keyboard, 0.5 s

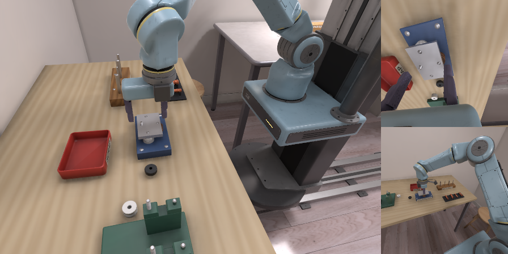R -57 308 416, 0 100 1, 97 0 23, 65. Base. Camera 384, 2 64 77, 100 -4 0

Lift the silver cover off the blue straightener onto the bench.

> a2 f22
